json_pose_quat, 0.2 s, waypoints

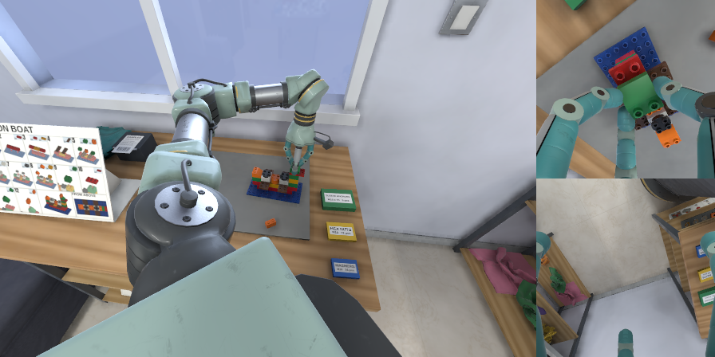R 426 -153 382, 0 0 -100, 0 100 0, 142, tips 0 -82 147, 71 41 147, -71 41 147. L 412 476 137, -9 -2 -100, -67 -74 8, 24, tips 0 37 149, 11 -5 147, -10 -5 147. Base. Head 59 46. Camera 67 70 611, 35 60 -72, 86 -51 0
{"right": {"position": [0.426, -0.153, 0.382], "rotation": [0.001, 0.000, -1.000, 0.000], "gripper": 0.142, "thumb": [0.000, -0.082, 0.147], "index": [0.071, 0.041, 0.147], "middle": [-0.071, 0.041, 0.147]}, "left": {"position": [0.412, 0.476, 0.137], "rotation": [0.027, 0.931, -0.361, -0.036], "gripper": 0.024, "thumb": [0.000, 0.037, 0.149], "index": [0.011, -0.005, 0.147], "middle": [-0.010, -0.005, 0.147]}, "base": [0.000, 0.000, 0.000], "head": [1.035, 0.802]}

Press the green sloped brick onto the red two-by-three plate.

{"left": {"position": [0.413, 0.475, 0.135], "rotation": [0.027, 0.932, -0.361, -0.037], "gripper": 0.010, "thumb": [0.000, 0.019, 0.145], "index": [0.006, 0.007, 0.142], "middle": [-0.006, 0.007, 0.143]}}
